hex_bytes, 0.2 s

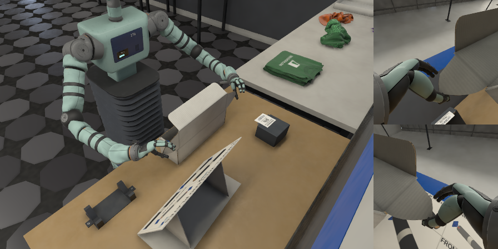R -76 733 614, 91 42 -2, 42 -90 -10, 55, tips 12 5 104, 18 73 106, 4 73 105. L 251 734 982, 14 43 -89, -15 90 41, 56, tips 12 -5 105, 18 -73 106, 3 -73 105. Base. Camera 1705, -1 69 72, 100 1 0

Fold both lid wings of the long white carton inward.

8D87CC7948008008005218008008008008008008008008008DA82D78C800800800516800800800800800800800800800800800800
